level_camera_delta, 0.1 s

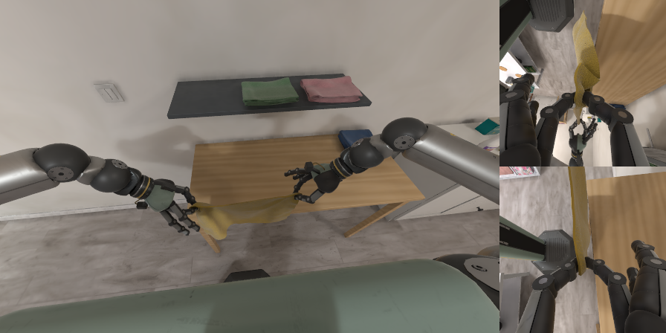R 163 504 273, -57 82 -6, -10 0 99, 0, tips 0 -9 145, 23 78 145, 0 7 148, -23 78 145. L -184 503 231, 58 81 6, -11 1 99, 0, tips 0 7 144, 23 -78 145, 0 -5 148, -23 -78 145. Base. Head -6 52. Camera 766, 0 79 61, 100 0 0

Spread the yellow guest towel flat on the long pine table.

R503515499500500499500t500527484i500500500m500459471r500500500 L501514499500500501500t500475486i500500500m500541470r500500500 E500499
